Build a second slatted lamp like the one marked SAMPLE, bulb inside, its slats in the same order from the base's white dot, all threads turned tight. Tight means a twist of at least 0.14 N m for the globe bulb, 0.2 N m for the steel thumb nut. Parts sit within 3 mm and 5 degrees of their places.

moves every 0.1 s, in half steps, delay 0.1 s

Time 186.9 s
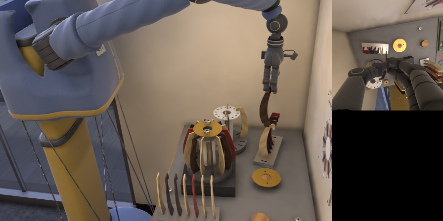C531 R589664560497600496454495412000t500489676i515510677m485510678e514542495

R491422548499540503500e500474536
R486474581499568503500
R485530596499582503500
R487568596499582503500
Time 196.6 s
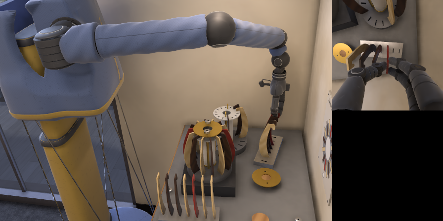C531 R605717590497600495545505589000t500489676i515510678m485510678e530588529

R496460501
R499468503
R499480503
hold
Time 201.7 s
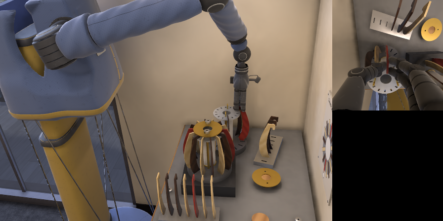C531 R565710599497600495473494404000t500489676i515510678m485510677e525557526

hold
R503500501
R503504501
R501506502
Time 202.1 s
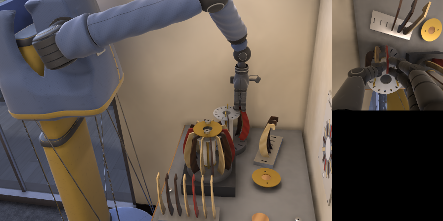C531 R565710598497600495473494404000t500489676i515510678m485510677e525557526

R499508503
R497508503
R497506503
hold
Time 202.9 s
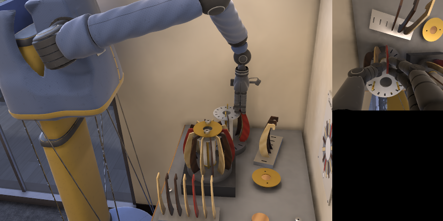C531 R565713598497600495473494404000t500489676i515510678m485510677e526560526

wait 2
Rt500518491i500485493m500484492
Rt500504499i500496499m500496499
Rt500499500i500501500m500501500
Rt500498500i500502500m500502500
Rt500497499i500503499m500503499
Rt500497499i500503499m500503499
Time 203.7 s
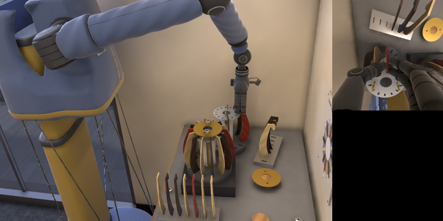C531 R565713598497600495473494404003t500486676i515512678m485512678e526560526

Ri500503500m500503500
Rt500498500
hold
R499496503
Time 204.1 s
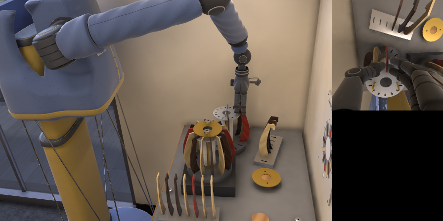C531 R565713598497600495473494404008t500484675i515514678m485515678e526560526

R499492503
R497484503
R498476501t500500501i500501500m500501500
R503462497i500502500
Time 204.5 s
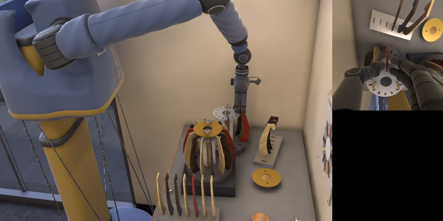C531 R565712598497600495473494404009t500483676i515515678m485515678e525559526

R515456482500502500500t500499501
R544462451500508500500m500501500
R568478423500514500500e497512450
R582490407500518500500e501536438
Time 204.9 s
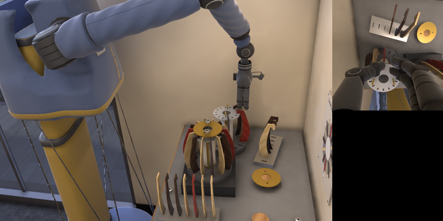C531 R570704593498600495471494405011t500482677i515516678m485516678e524554521

R583500405500518500500e503540448
R578506409499516498500e503540461
R564514429499512498500e505554466
R536526458497508499500e508558480
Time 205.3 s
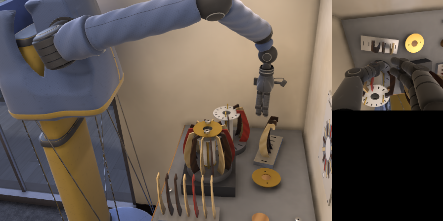C531 R588704573497600496459495409012t500482677i515517678m485516678e524560509

R514528486
R501516502
R497504503499500498500
hold
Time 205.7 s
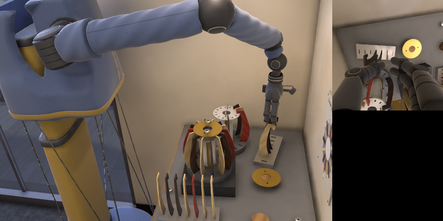C531 R593709567496600495456494411012t500482677i515517678m485516678e525568507

hold
R496514501
R496530499500502500500
R496536501
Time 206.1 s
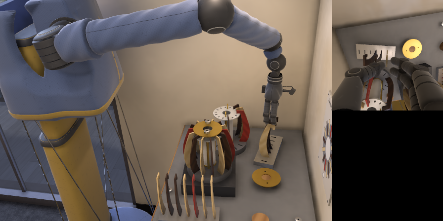C531 R593711567497600495455495411012t500482677i515517678m485516678e525569506

R499528503
R497516503
hold
hold
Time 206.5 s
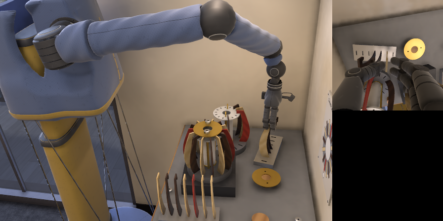C531 R593717566497600495455494411012t500482677i515517678m485516678e526574507

hold
hold
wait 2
R499498504t500499500
hold
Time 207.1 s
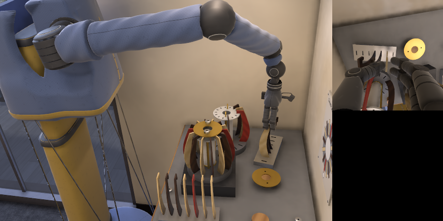C531 R593717567497600496455495411012t500482677i515517678m485516678e525574506

hold
hold
Rt500504500i500495500m500496500
hold
Rt500504500i500495500m500496500
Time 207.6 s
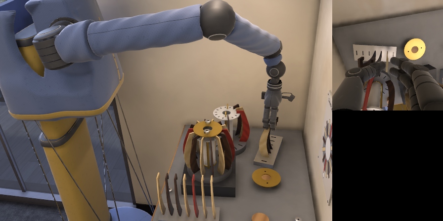C531 R593717567497600496455495411008t500484676i515515678m485515678e526574507

Rt500504500i500495500m500496500
Rt500502500i500495500m500496500
Rt500501500i500499500m500501500
Rt500511495i500492496m500493497
Rt500522489i500484492m500485493
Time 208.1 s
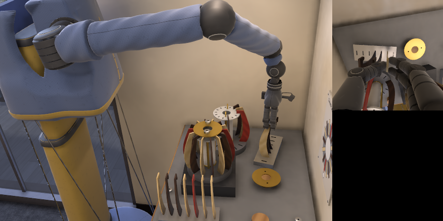C531 R593717567497600496455495411003t500487677i515511679m485512678e526574507

Rt500529483i500477488m500478489
hold
R497488503i500477488m500478489
R498472505t500527485
R500462506i500477489
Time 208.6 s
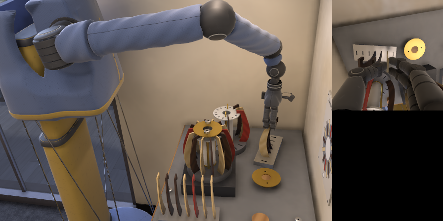C531 R593717567497600495455494411000t500489675i515510678m485511677e526573507

R499464504
R499474503
R499486503
hold
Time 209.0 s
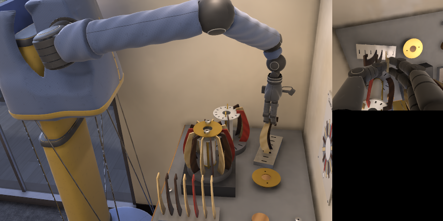C531 R593710567497600496455495411000t500489675i515510678m485511677e525569506

hold
R498474501
R498446501
R499412503
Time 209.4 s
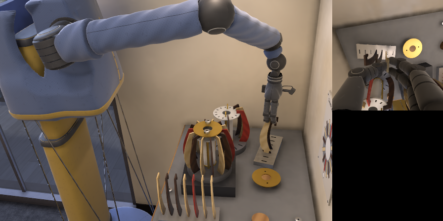C531 R593708567497600496455495411000t500489675i515510678m485511677e524568506

R495392504
R495376504e481428500
R494374508501506502500e480430505
R483376525501520504500e482438509
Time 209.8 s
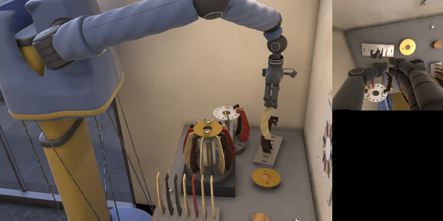C531 R593687567497600496455495411000t500489675i515510678m485511677e520554504

R468388543501538504500
R453414565502560506500
R440442583503576508500
R436470588505580507500e514540497
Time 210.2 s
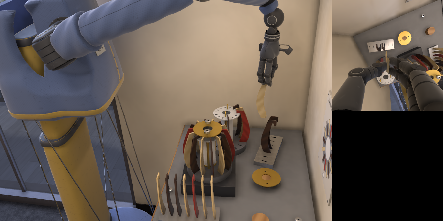C531 R587664575495600498432496426000t500489675i515510678m485511677e517543503

R437488586505580507500e516552490
R436498582506578506500
R436496582506576504500
R438496581505574502500
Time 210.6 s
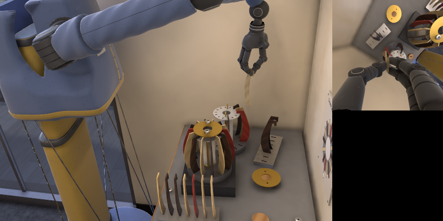C531 R574660593493600506403494477000t500489675i515510678m485511677e519551501

R439496581507572502500
R441496578507572502500
R452496563506558500500e505510509
R465496546504540501500e498480513
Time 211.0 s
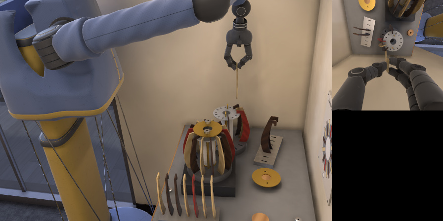C531 R561659610497599513405493530000t500489675i515510678m485511677e521559501

R481496526503522501500e497482510
R493498511e498494501
Re501504496
R498498501
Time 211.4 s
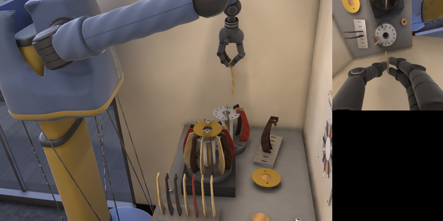C531 R557659617500599515413493548000t500489675i515510678m485511677e521555503

hold
R498512505e499496504
R498532507499498498500e500490511
R498552507e505506513
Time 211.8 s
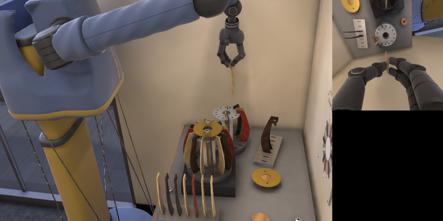C531 R557660616500599515413492548000t500489675i515510678m485511677e521554503

R498566505499498498500e511532507
R499576503e515548505
R499580503500498500500e515554507
R499576503498498501500e514548516
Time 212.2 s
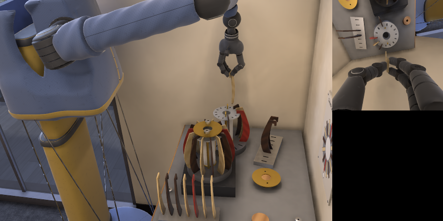C531 R557674617500599515412493547000t500489675i515510678m485511677e522559506

R498568505494500502500
R499562504492500503500
R498562505492500503500
R498564505491500503500
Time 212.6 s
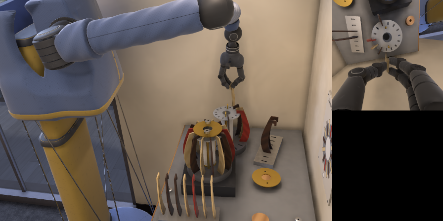C531 R557690617498599511412493546000t500489675i515510678m485511677e525568511

R499564503491500503500
R499556504492500503500
R499546503
R497536503498500501500e505522520
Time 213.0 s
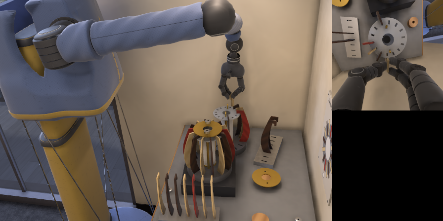C531 R557703617495600505412493547000t500489675i515510678m485511677e528576518

R496528501
R496516501
R499504503
hold
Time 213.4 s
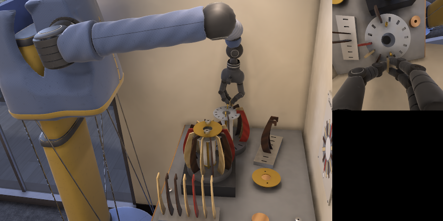C531 R557710617494600504412493547000t500489675i515510678m485511677e528579520

R499498503
hold
R498500501
R500502500
R500506500
R500508500
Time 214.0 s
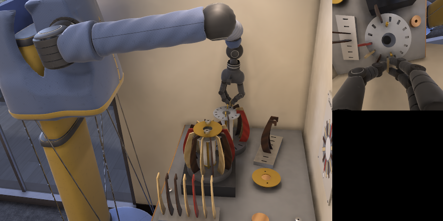C531 R557711617495600504412493547000t500489675i515510678m485511677e528580520

R499508503
R497506503
R495502504
R495500504
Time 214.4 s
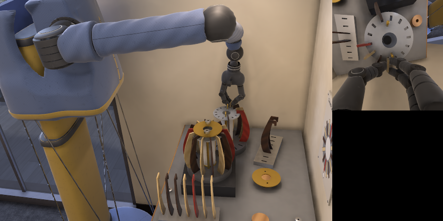C531 R557713617494600504412493547000t500489675i515510678m485511677e529581520

R497502503
hold
R499500503
Rt500526486i500476488
